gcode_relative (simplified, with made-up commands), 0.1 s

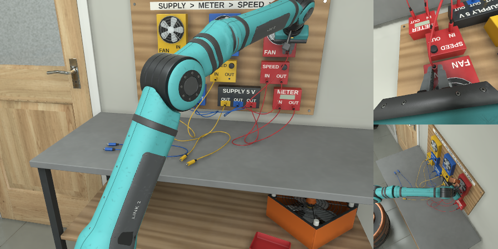R 1015 -117 325, 66 27 -70, -37 93 0, 11. Camera -182 -471 499, 76 53 -37, 57 -82 -2

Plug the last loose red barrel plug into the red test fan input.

G91 G1 X1.1 Y0.1 Z0.0 A0.0 B0.0 C0.0 S0.3
